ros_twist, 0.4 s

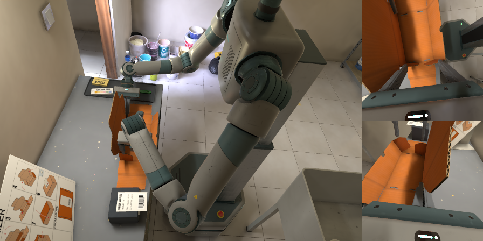R 530 -74 38, -1 76 -65, 100 0 -1, 2. L 446 149 90, 0 -20 -98, -100 0 0, 104. Base. Camera 363 722 1012, -10 -64 -76, -99 1 12

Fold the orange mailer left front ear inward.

right_twist: {linear: {x: 0.000, y: 0.000, z: 0.000}, angular: {x: 0.00, y: 0.00, z: 0.00}}
right_gripper: {position: 0.000}
left_twist: {linear: {x: -0.005, y: -0.002, z: -0.031}, angular: {x: 0.00, y: 0.00, z: 0.02}}
left_gripper: {position: 0.112}
cmd_vel: {linear: {x: 0.000, y: 0.000}, angular: {z: 0.000}}
